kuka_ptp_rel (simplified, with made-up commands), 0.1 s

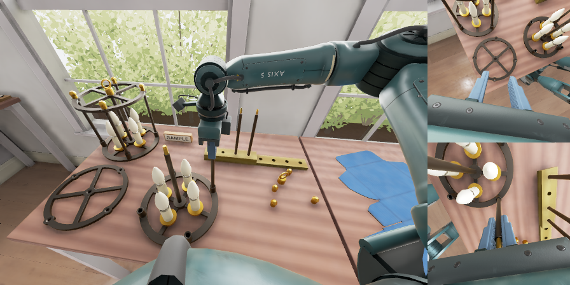R joints 109 28 -103 104 -74 83 3, 423 -79 205, 0 0 -100, 94 -33 0, 11. L joints 127 74 -102 81 -65 97 -43, 457 433 355, 23 -36 -91, -83 -56 1, 37. Torso joints 381. Base. Camera 112 -17 517, 74 -16 -66, -21 -98 0

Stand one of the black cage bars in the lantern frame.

R: GRIP(30.2)
